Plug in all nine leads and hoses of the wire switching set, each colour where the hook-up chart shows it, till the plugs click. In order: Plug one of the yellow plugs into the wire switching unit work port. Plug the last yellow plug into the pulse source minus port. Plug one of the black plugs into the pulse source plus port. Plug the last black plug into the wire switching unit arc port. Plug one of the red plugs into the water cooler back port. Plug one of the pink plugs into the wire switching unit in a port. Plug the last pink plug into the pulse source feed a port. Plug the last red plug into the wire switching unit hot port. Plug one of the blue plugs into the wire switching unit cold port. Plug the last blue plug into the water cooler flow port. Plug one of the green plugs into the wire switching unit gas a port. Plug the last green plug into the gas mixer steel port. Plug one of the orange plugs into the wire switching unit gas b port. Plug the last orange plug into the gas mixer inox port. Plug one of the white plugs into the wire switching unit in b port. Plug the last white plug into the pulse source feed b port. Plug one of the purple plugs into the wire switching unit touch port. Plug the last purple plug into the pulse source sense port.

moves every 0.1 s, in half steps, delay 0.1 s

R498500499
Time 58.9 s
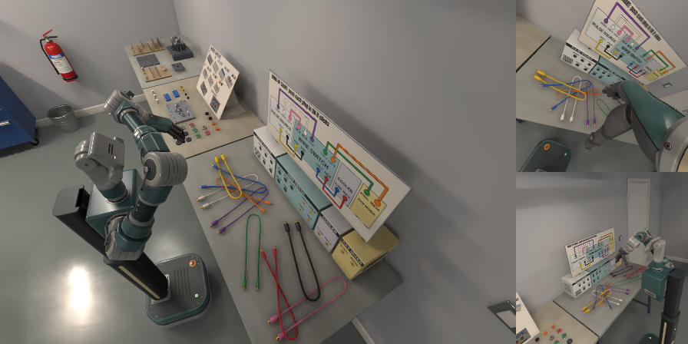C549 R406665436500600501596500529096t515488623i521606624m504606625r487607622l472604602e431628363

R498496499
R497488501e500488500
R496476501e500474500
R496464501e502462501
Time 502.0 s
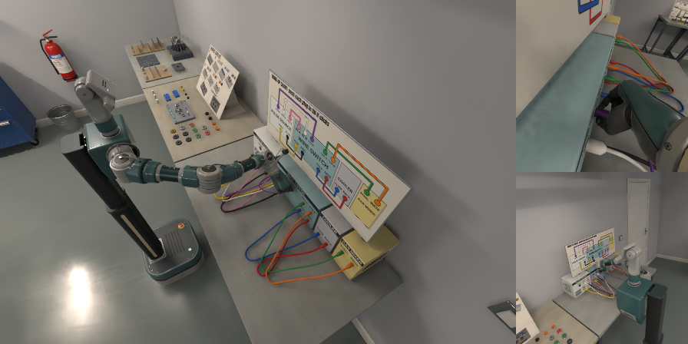C549 R540752439542589518539500408005t510533623i515560626m507546562r490544556l478542551e448687403

hold
hold
hold
hold
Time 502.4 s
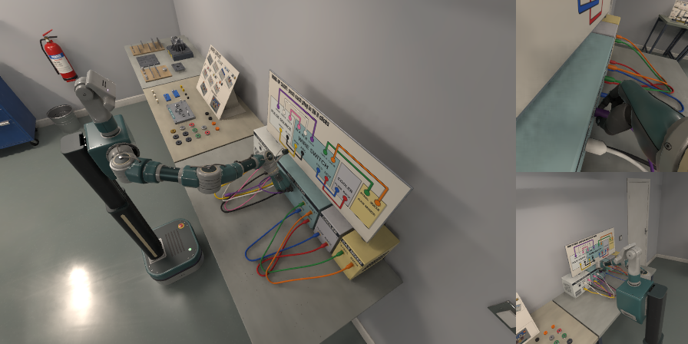C549 R540752439542589518539500408005t510533623i515560626m507546562r490544556l478542551e448687403

hold
hold
hold
hold
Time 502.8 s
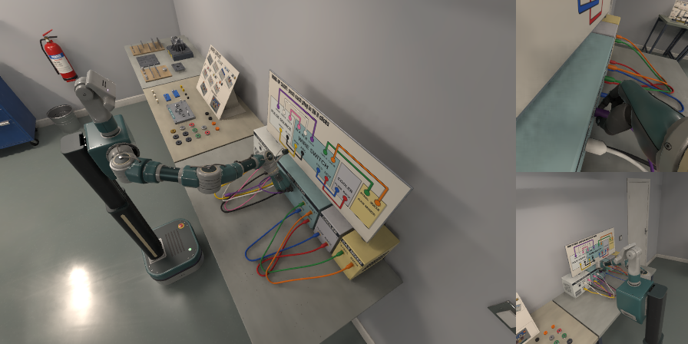C549 R540752439542589518539500408005t510533623i515560626m507546562r490544556l478542551e448687403

hold
hold
hold
hold
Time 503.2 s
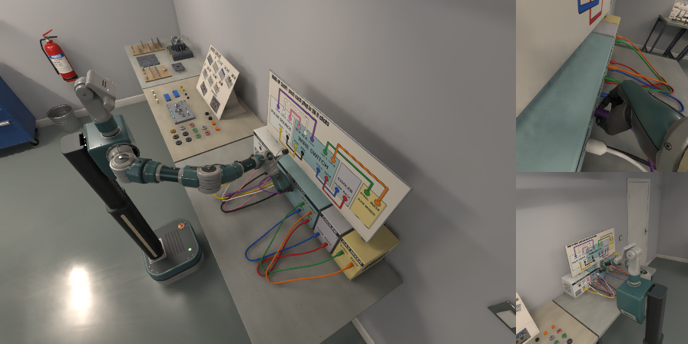C549 R540752439542589518539500408005t510533623i515560626m507546562r490544556l478542551e448687403

hold
hold
hold
hold
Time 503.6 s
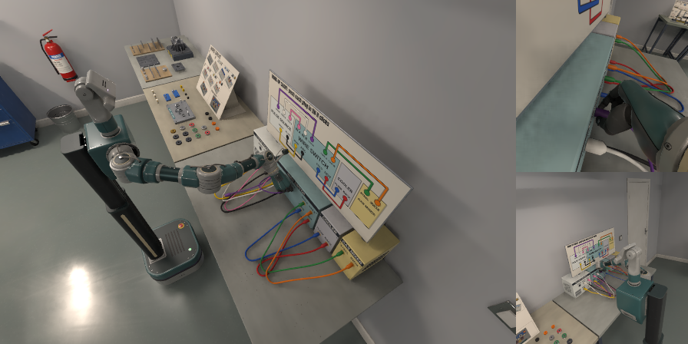C549 R540752439542589518539500408005t510533623i515560625m507546562r490544556l478542551e448687403

hold
hold
hold
hold
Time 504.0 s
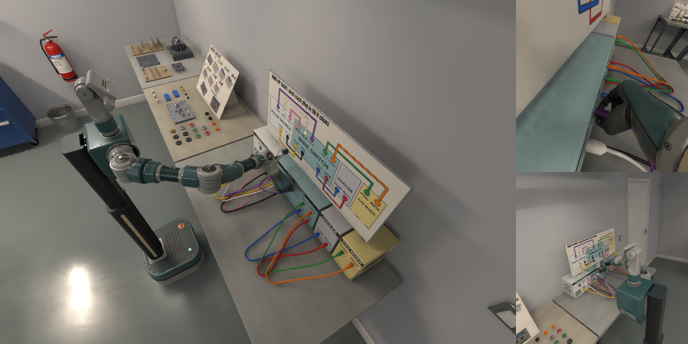C549 R540752439542589518539500408005t510533623i515560626m507546562r490544556l478542551e448687403

hold
hold
hold
hold
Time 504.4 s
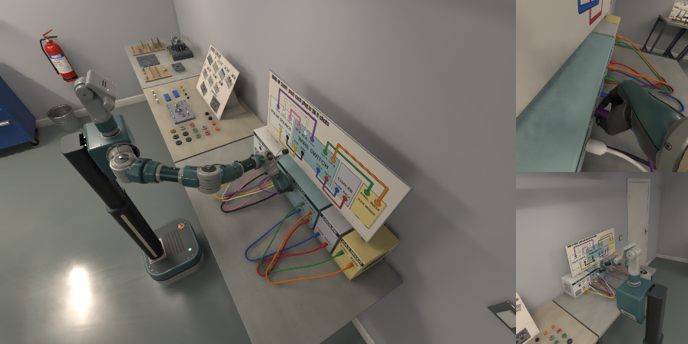C549 R540752439542589518539500408005t510533623i515560625m507546562r490544556l478542551e448687403

hold
hold
hold
hold
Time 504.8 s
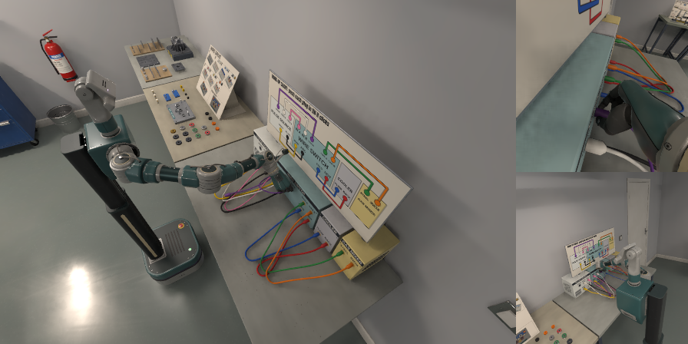C549 R540752439542589518539500408005t510533623i515560625m507546562r490544556l478542551e448687403

hold
hold
hold
hold
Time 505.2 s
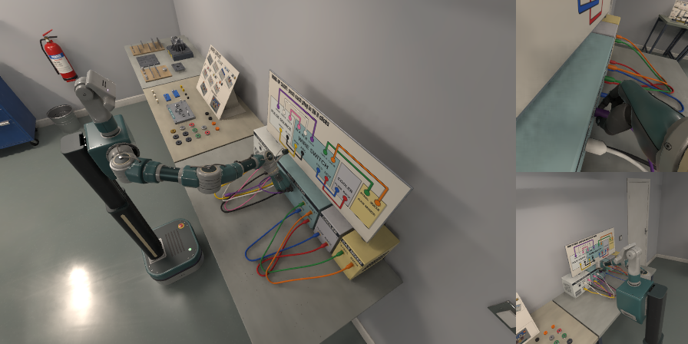C549 R540752439542589518539500408005t510533623i515560625m507546562r490544556l478542551e448687403

hold
hold
hold
hold
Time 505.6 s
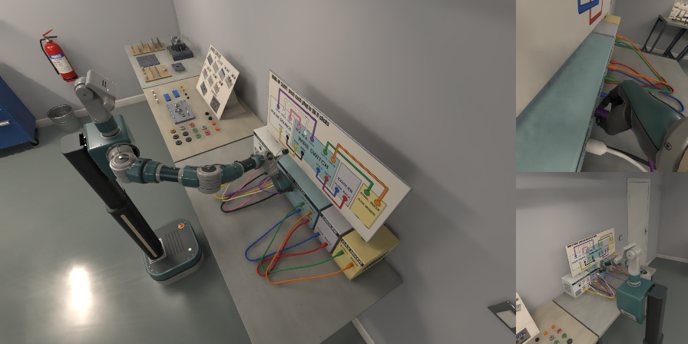C549 R540752439542589518539500408005t510533623i515560625m507546562r490544556l478542551e448687403

hold
hold
hold
hold
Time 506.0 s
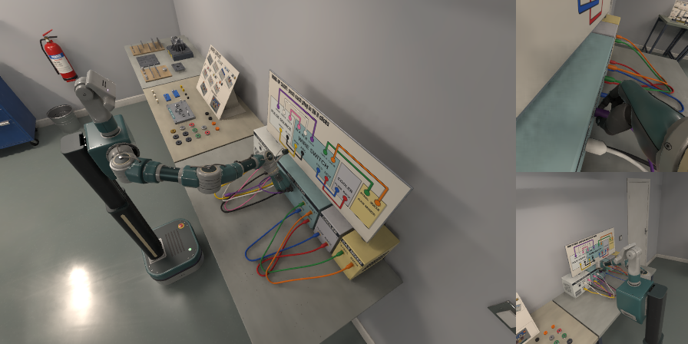C549 R540752439542589518539500408005t510533623i515560625m507546562r490544556l478542551e448687403

hold
hold
hold
hold
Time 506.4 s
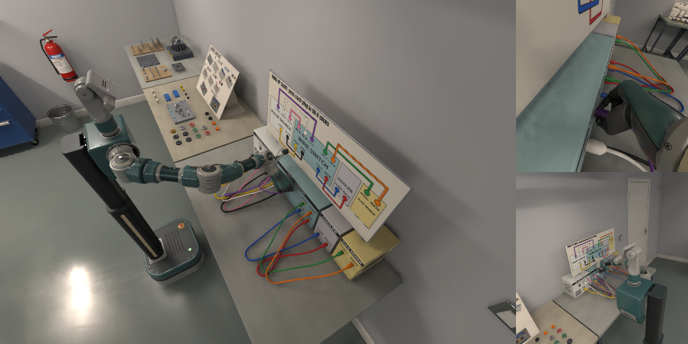C549 R540752439542589518539500408005t510533623i515560625m507546562r490544556l478542551e448687404

hold
hold
hold
hold
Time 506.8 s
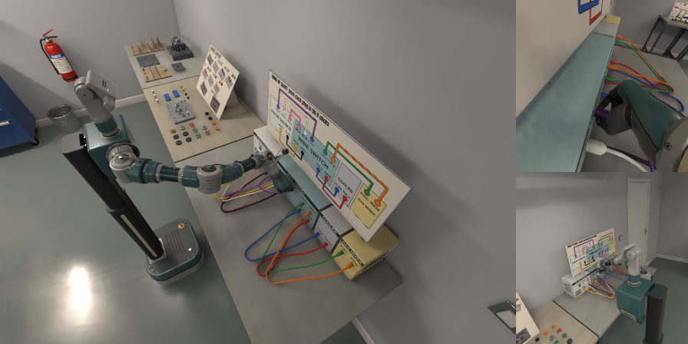C549 R540752439542589518539500408005t510533623i515560625m507546562r490544556l478542551e448687404

hold
hold
hold
hold
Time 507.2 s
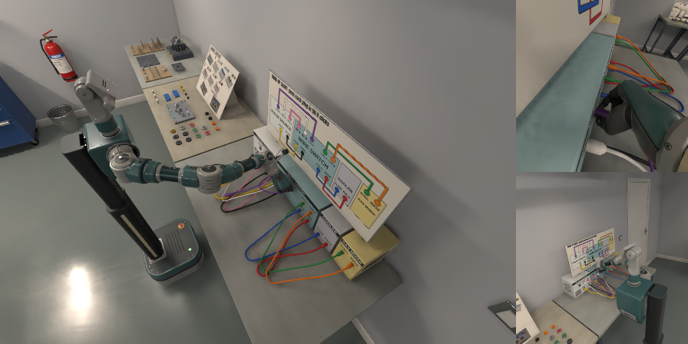C549 R540752439542589518539500408005t510533623i515560625m507546562r490544556l478542551e448687404

hold
hold
hold
hold
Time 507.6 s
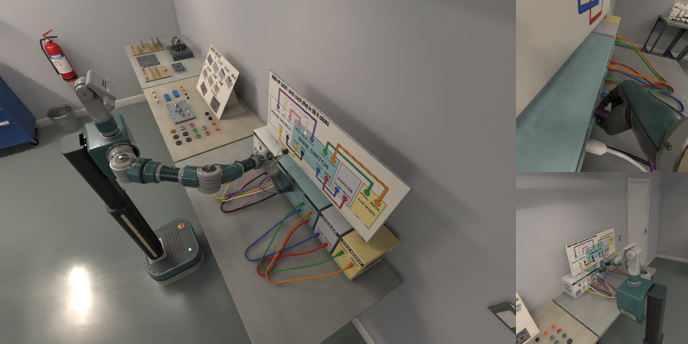C549 R540752439542589518539500408005t510533623i515560625m507546562r490544556l478542551e448687404

hold
hold
hold
hold
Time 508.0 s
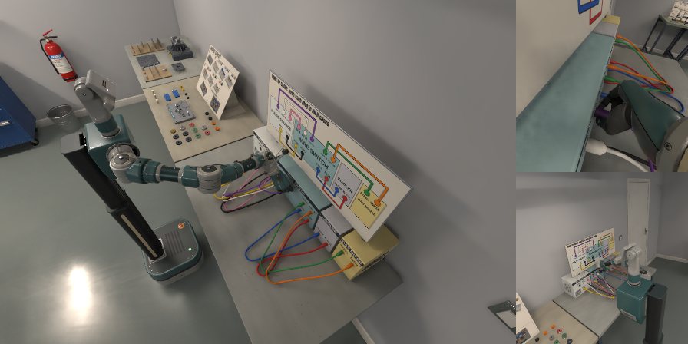C549 R540752439542589518539500408005t510533623i515560625m507546562r490544556l478542551e448687404

hold
hold
hold
hold
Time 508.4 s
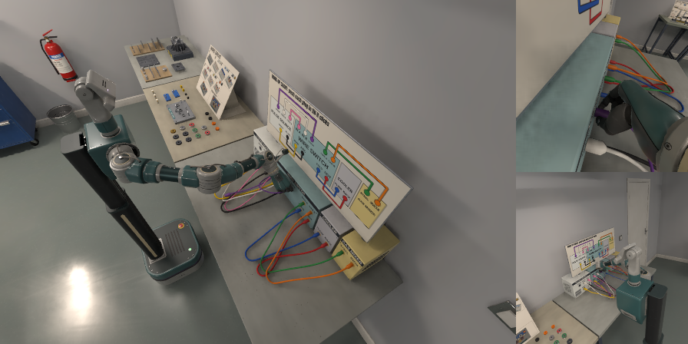C549 R540752439542589518539500408005t510533623i515560625m507546562r490544556l478542551e448687404

hold
hold
hold
hold
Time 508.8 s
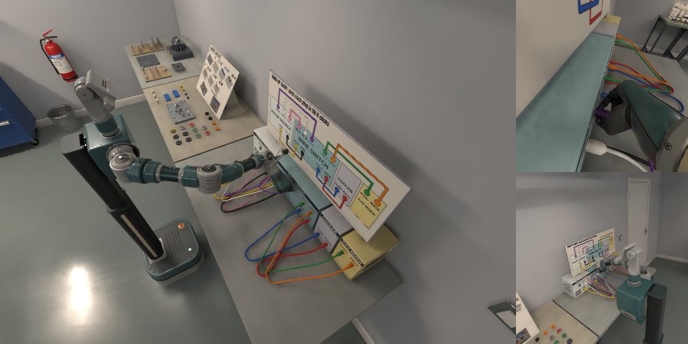C549 R540752439542589518539500408005t510533623i515560625m507546562r490544556l478542551e448687404

hold
hold
hold
hold
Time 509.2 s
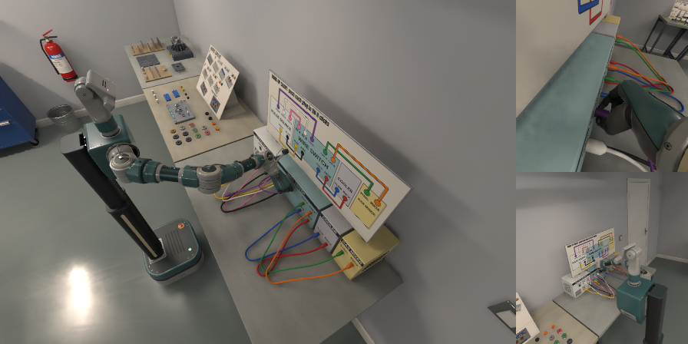C549 R540752439542589518539500408005t510533623i515560625m507546562r490544556l478542551e448687404

hold
hold
hold
hold
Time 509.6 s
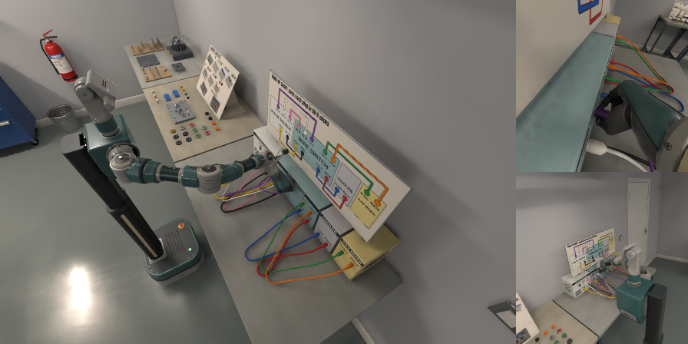C549 R540752439542589518539500408005t510533623i515560625m507546562r490544556l478542551e448687404

hold
hold
R501498503t510535484i508464480
R495498496t504517495i503482494
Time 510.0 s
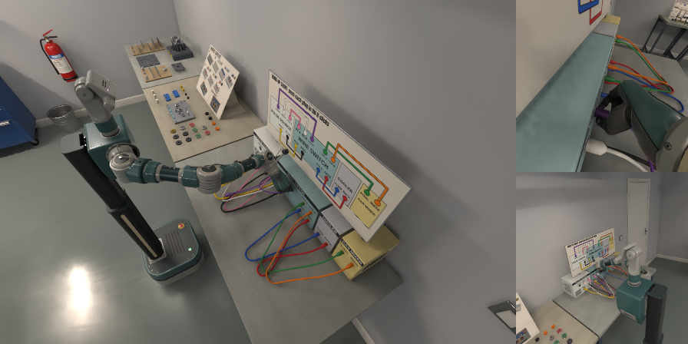C549 R540752439543589518539500408005t510533623i515560626m507546562r490544556l478542551e448687404

Rt499500500i500501500
R496496499t499500500
Rt499499500i500502500
R494494498t500499499i500501499
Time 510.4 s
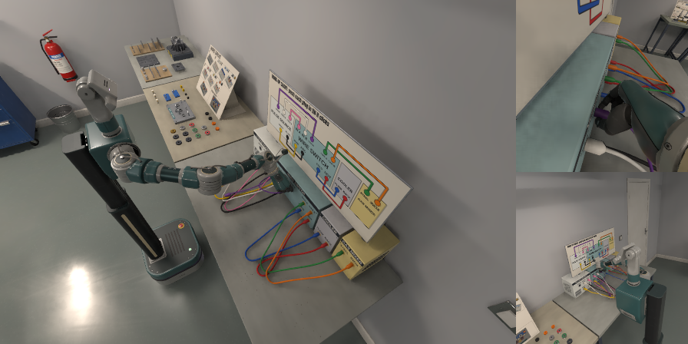C549 R540752439543588519540500408008t510531624i515563626m507546562r490544556l478542551e448687401

R485480494t500497499i500503499
R472464489t501498500m500500502r500499502l500499501
R451452483503492503500t503493500i500507500m500500504r500499503l500498504
R432452481505482508500t504493501i500507501m500498507r500498506l501497504e476464418
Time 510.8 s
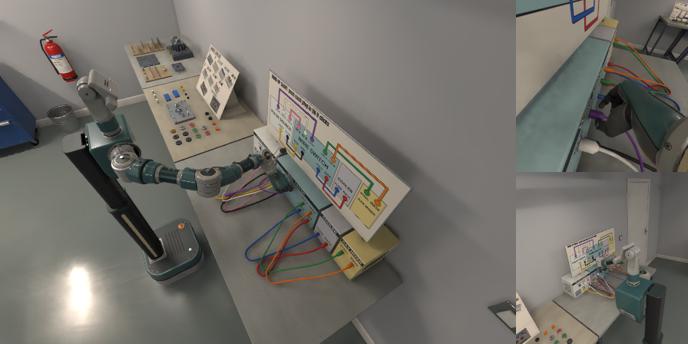C549 R536747437543588519540501409013t511528623i515566625m507546563r490543557l478541551e447685397

R426458480508470514500m500498508r500499503l501499505
R429468484511460517500m500499507r500497504
R436478488510454519500r500499505l500500503
R439484492509452521500t501500500l500499502
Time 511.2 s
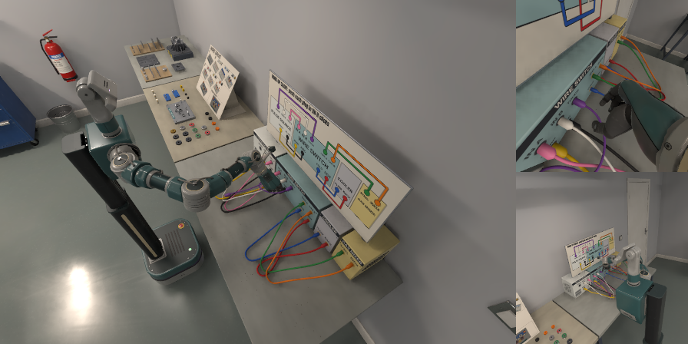C549 R521740434528590533560511421021t514521624i515572626m507544573r490540562l479540557e441679378

R442486495507452522500m500500501r500500502l500500502
R443488498505452521500r500500501
R446490501504452519500
R448492502504454519500e478494472
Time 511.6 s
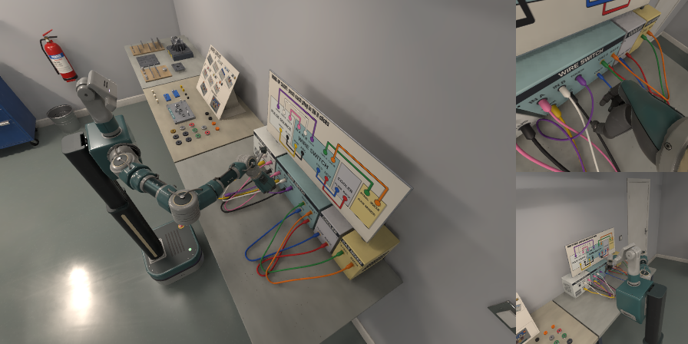C549 R508737433501591542581525446021t515521624i515572626m507544574r490540566l478539559e433679365

R448492506502454518500
R450492509498452516500
R451494509496450516500
R451496509497452514500
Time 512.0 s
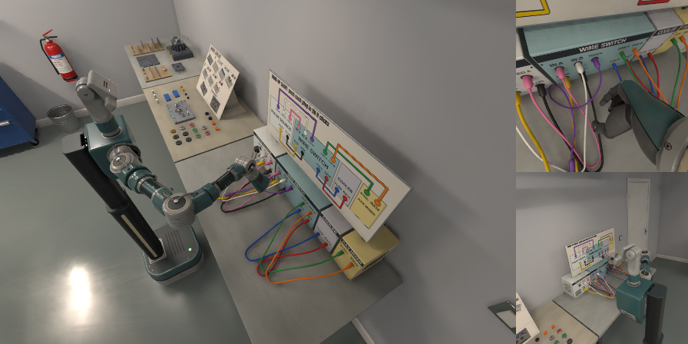C549 R497736434475589538591535476021t515521624i515572626m507544574r490540566l478539559e429678361

R453498512495452513500
R451498516496450511500
R452498518495450509500
R452498518496450505500
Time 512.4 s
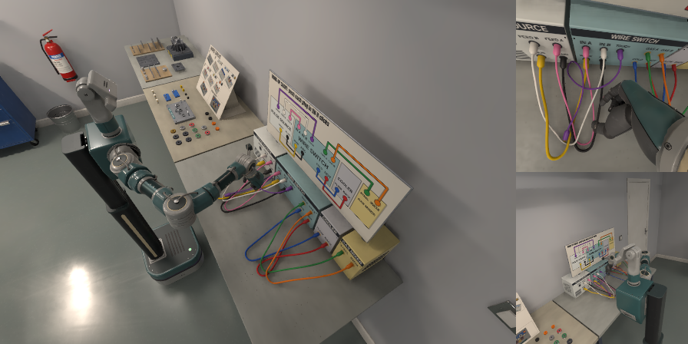C549 R486736436456587523590543508021t515521624i515572626m507544574r490540566l478539559e430679361

R454498519497450503500
R454500519497450503500e508492512
R454502519497450501500e508492512
R456502520498450499500
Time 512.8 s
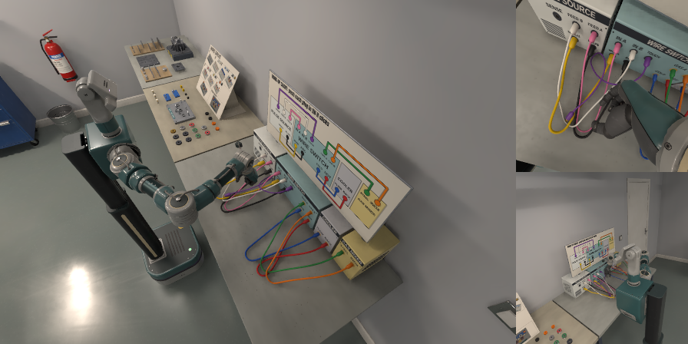C549 R477736439449586503580546539021t515521624i515572626m507544574r490540566l478539559e431678363

R456506520501450498500
R456506520503450497500
R459506518505450498500
R461508517506450496500
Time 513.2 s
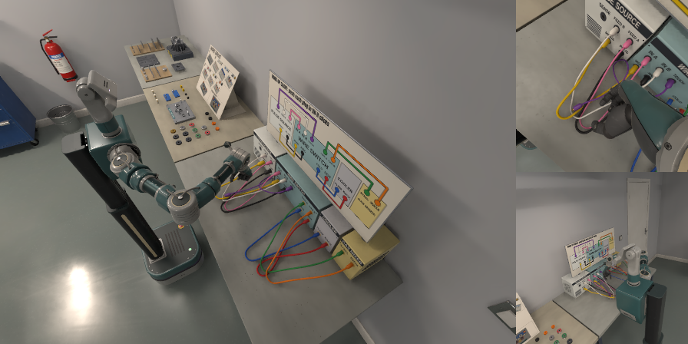C549 R468737443453587485561544566021t515521624i515572626m507544574r490540566l478539559e432678364

R464512516508452497500
R465514514510452497500
R468518511511452498500
R470520510513452501500
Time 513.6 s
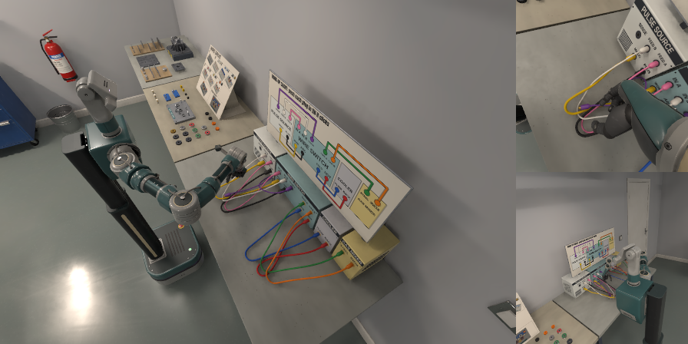C549 R462740445463589475534538586021t515521624i515572626m507544574r490540566l478539559e433680365

R475526510515452501500e504508506
R477532510515452501500
R480544507514452503500
R483558506513456505500
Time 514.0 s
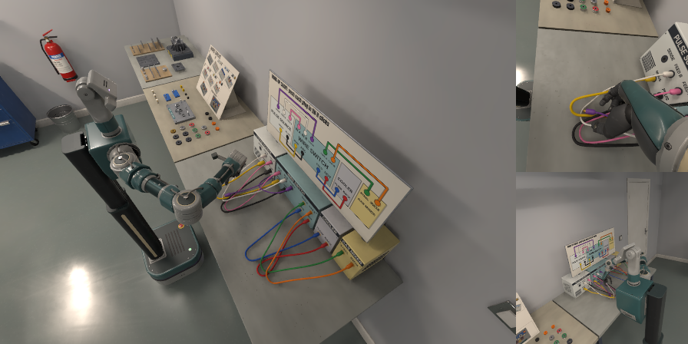C549 R457746447472592472501529596021t515521624i515572626m507544574r490540566l478539559e434682367

R488580504509470504500
R492594503
R496582500
R496556500e505516510
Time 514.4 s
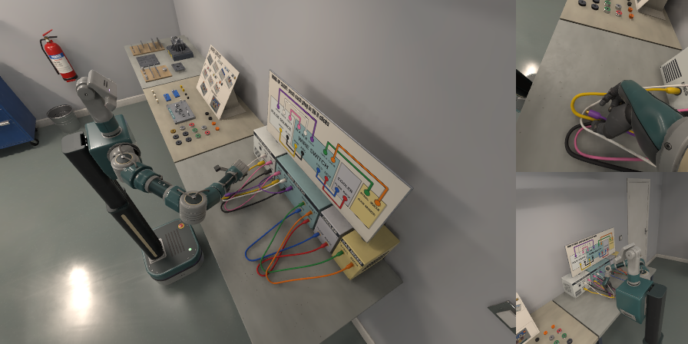C549 R456764448474592472483524596021t515521624i515572626m507544574r490540566l478539559e437689371

R496530499e502504505
R497510501
hold
hold
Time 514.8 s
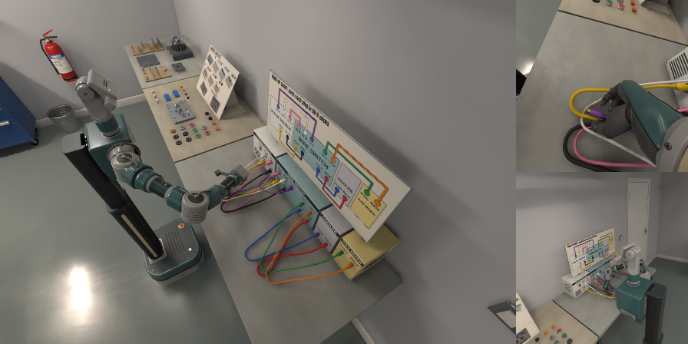C549 R456770448474593472484524596021t515521624i515572626m507544574r490540566l478539559e438691372

hold
hold
hold
hold
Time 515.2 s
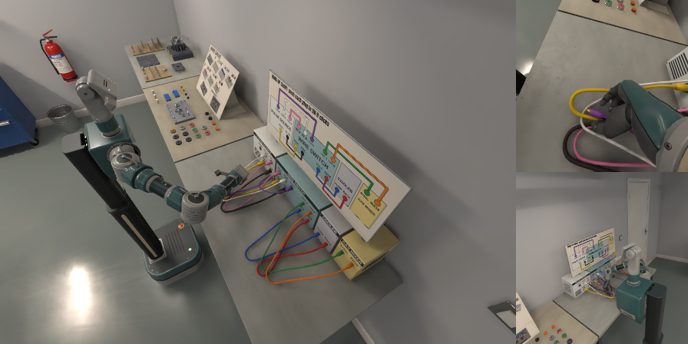C549 R456770448474593472484524596021t515521624i515572626m507544574r490540566l478539559e438691372

R497498501500498500500
hold
R497500501
hold
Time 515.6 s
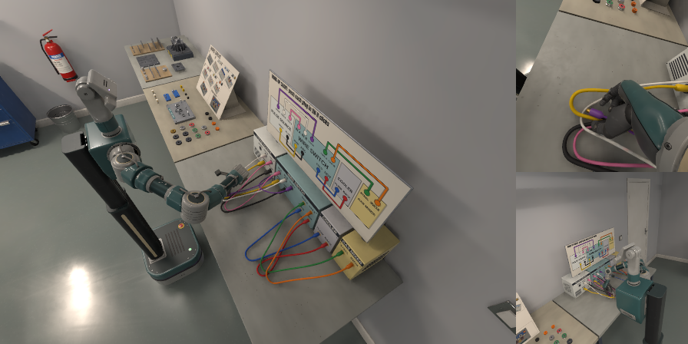C549 R456769448475593472483524596021t515521624i515572626m507544574r490540566l478539559e438691373

hold
hold
hold
hold
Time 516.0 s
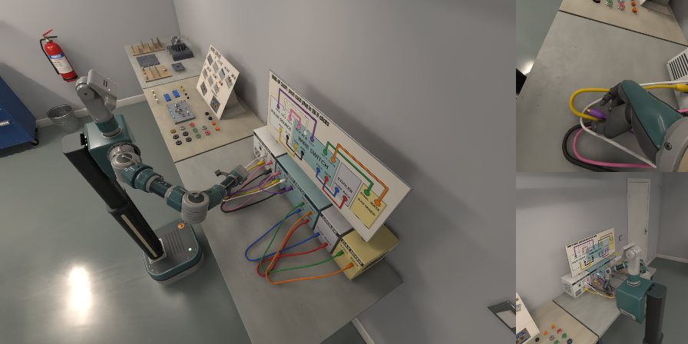C549 R456770448475593472483524596021t515521624i515572626m507544574r490540566l478539559e438691373

hold
hold
hold
hold
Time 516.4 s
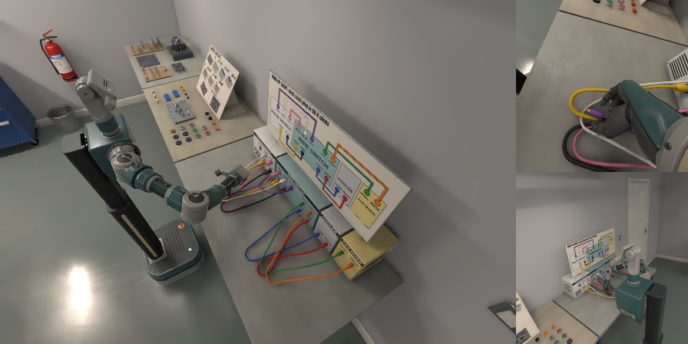C549 R456770448475593472483524596021t515521624i515572626m507544574r490540566l478539559e438691373

hold
hold
hold
hold
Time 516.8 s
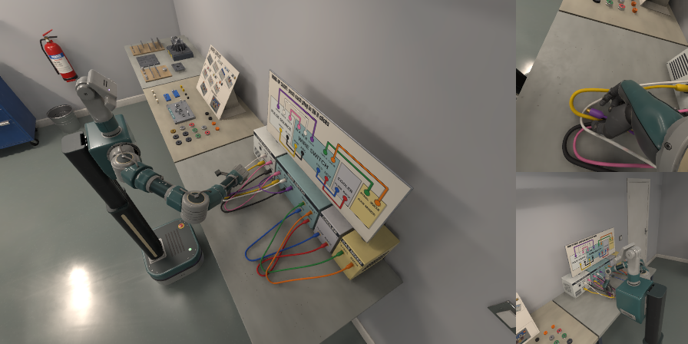C549 R456770448475593472483524596021t515521624i515572626m507544574r490540566l478539559e438691373

hold
hold
hold
hold
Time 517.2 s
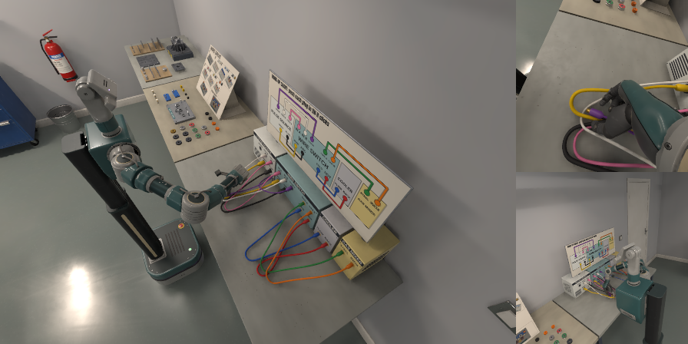C549 R456770448475593472483524596021t515521624i515572626m507544574r490540566l478539559e438691373

hold
hold
hold
hold
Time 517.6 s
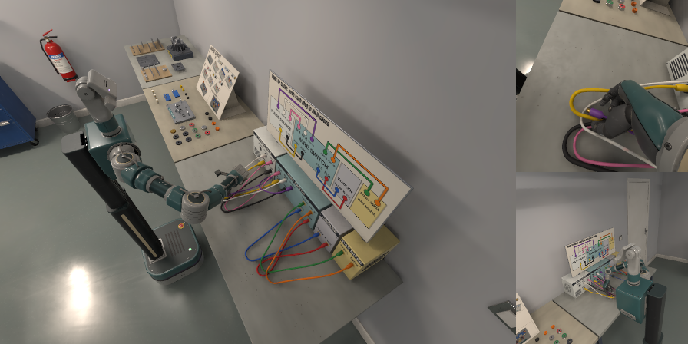C549 R456770448475593472483524596021t515521624i515572626m507544574r490540566l478539559e438691373

hold
hold
hold
hold
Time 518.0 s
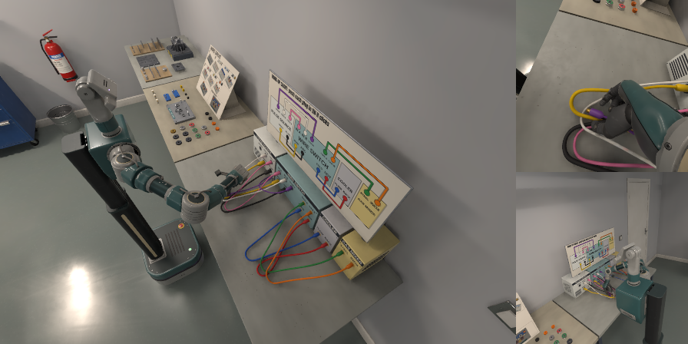C549 R456770448475593472483524596021t515521624i515572626m507544574r490540566l478539559e438691373

hold
hold
R494514498505496491500t500502500i500496499
R493528497510494485500t500503500i500495499
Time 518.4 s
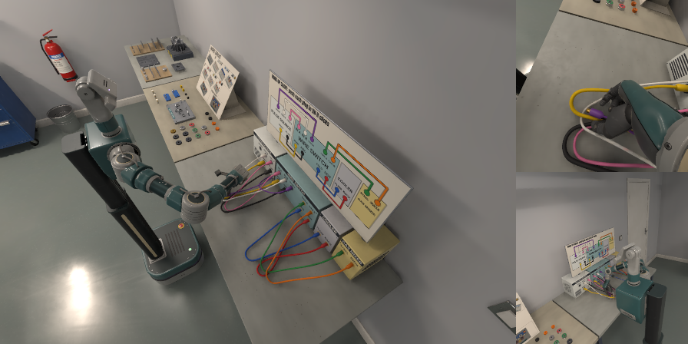C549 R456770448475593472483524596021t515521624i515572626m507544574r490540566l478539559e438691373

R491532496508494490500t501515497i502484496m500500498r500500498l501500499
R496528500t500503500i500498500m499500501r499500500l501500500
R497520507501500498500t500509498i500493498m499500500r500500499
R496514509t500508498i500494498m500500498r500501498l500500498
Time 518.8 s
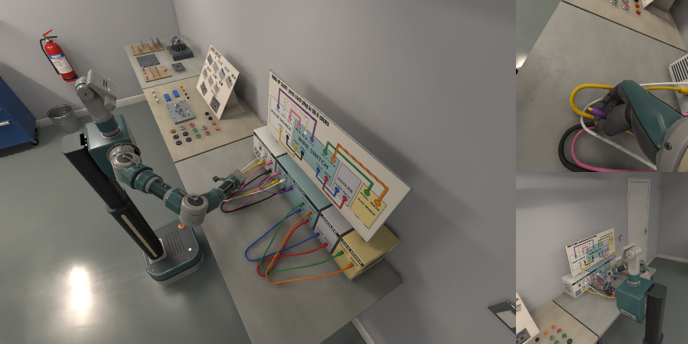C549 R455776448482595476481520596008t516530623i516563624m506544574r490540565l479539559e436693371

R494512504t500496501i499505501m500500501r500500501l500500501
R496516500t500493502i499508503
Rt500493502i499509503m500500502
R497504501t500495501i499503501
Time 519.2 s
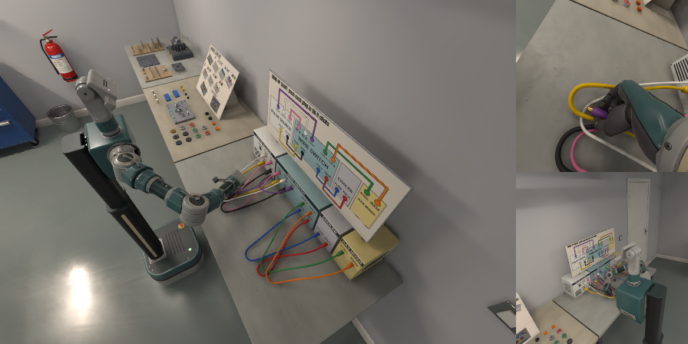C549 R455779449482596476481520596011t515528624i515565625m506544574r490540566l479539560e437695372

Rt500495501
Ri499504500
hold
Rt500504500i500496500
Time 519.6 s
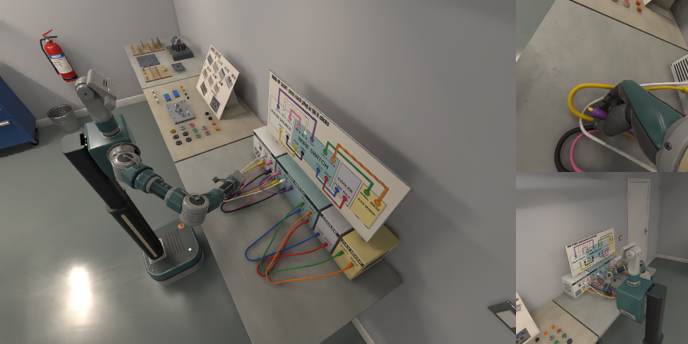C549 R455779449482596476481520596013t515527624i515566625m506543574r490540566l479539560e437695372

Ri500496500
Rt500502500i500496500
Rt500499500i501495500
hold
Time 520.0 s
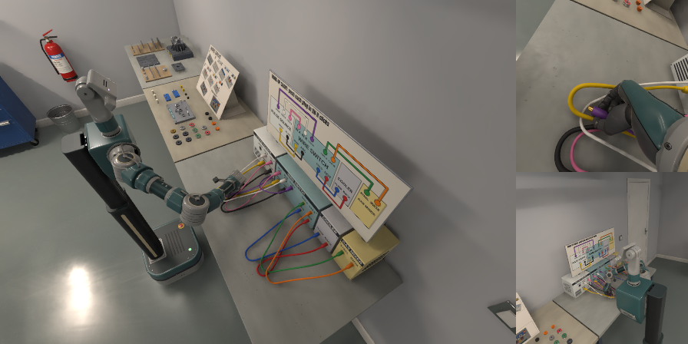C549 R455779449482596476481521596009t515529624i515562625m506543574r490540566l479539560e437695372

Rt500501500i500499500
Rt501518495i502485494m500500498r500500498l500500498
Rt503532488i505471486m500500497r500500497
Rt505541480i508463478m500500497r500500497l501500497
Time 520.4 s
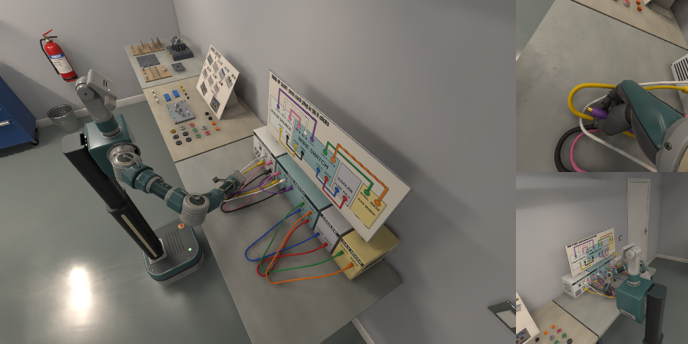C549 R455779449482595476481521596007t515529624i516559625m506544573r490540565l478539559e437695372

Rm500500497r500500497
Rt505540480m500500497r500500497l501501498
Rt505540480m500500497r500500497l501500498
R496500500i508463478m500500497r500500497l500500498
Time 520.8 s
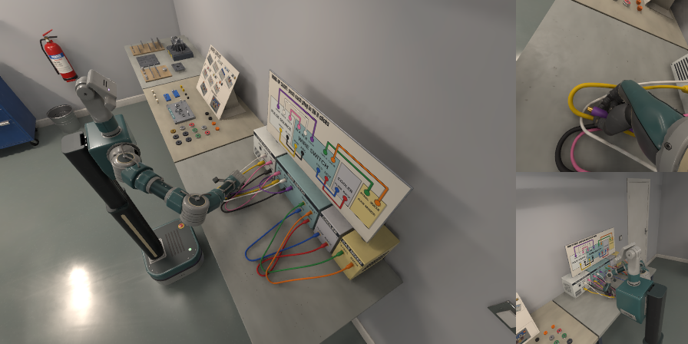C549 R455779448482595476481521596005t516531624i516559625m506544570r490540562l479540556e437695372

R496496500
R497494501t505541480m500500497r500501497l500500498
hold
Ri508462478m500500497r500501498l500501498
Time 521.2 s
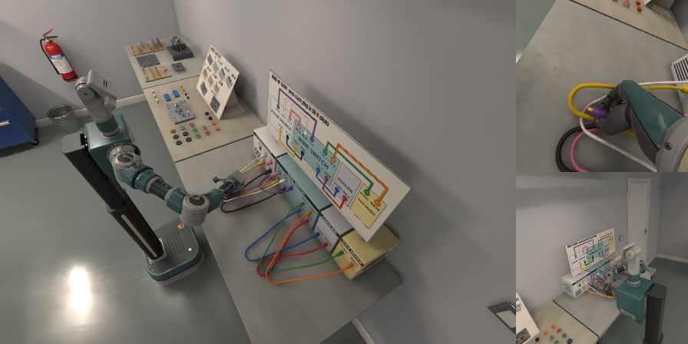C549 R455779448482595476481521596005t515531624i516559625m507544566r490540558l479540553e437695372

hold
hold
R496474500499502504500m500501498r500501499l500501499
R494446498499504508500
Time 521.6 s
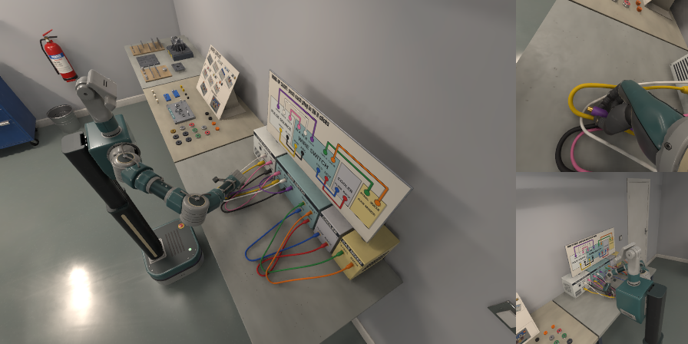C549 R455778448482595476481521596005t515532624i516560625m507544564r490541557l478541552e437695372

R492418493499508515500e495472485
R490404488498514521500r499501499e491468479
R485398488499518530500
R479402488499522536500
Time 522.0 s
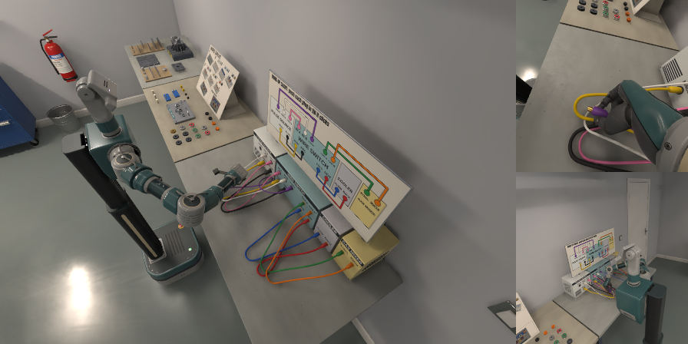C549 R453761447469592477487519597005t515532624i516560625m507545562r490542556l478542551e435689368

R476408491498524538500
R472412494498526538500
R468416499499526536500
R467418502502528535500e483486476
